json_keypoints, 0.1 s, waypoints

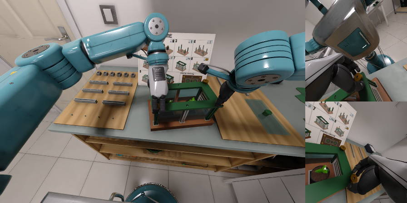R 463 -217 975, 0 0 -100, 74 -67 0, 32, tips 14 24 125, 24 72 125, 7 71 125. L 419 19 973, 0 0 -100, 96 28 0, 29, tips 15 -26 124, 24 -69 125, 6 -70 125. Base. Head 6 49. Camera 190 8 1256, 66 7 -75, 10 -100 0
{"right": {"points": [462.8, -217.0, 1094.8, 443.8, -199.6, 974.7, 482.6, -234.6, 974.9], "thumb": [14.4, 23.9, 124.6], "index": [24.1, 71.6, 125.2], "middle": [6.6, 70.7, 125.1]}, "left": {"points": [419.4, 19.4, 1093.4, 442.7, 26.0, 973.4, 395.7, 12.2, 973.5], "thumb": [15.4, -25.6, 123.9], "index": [24.2, -69.1, 124.9], "middle": [5.6, -70.0, 125.3]}, "base": [0.0, 0.0, 0.000], "head": [0.100, 0.851]}

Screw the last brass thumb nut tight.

{"right": {"points": [462.8, -217.0, 1099.9, 441.4, -201.8, 979.8, 485.0, -232.4, 980.0], "thumb": [14.3, 23.4, 124.6], "index": [24.0, 70.9, 125.7], "middle": [6.5, 71.5, 125.0]}, "left": {"points": [418.3, 19.3, 1098.4, 441.6, 29.1, 978.4, 394.8, 8.9, 978.5], "thumb": [15.5, -24.7, 123.9], "index": [24.3, -70.4, 124.9], "middle": [6.6, -70.4, 125.3]}, "base": [0.0, -0.1, 0.000], "head": [0.102, 0.848]}
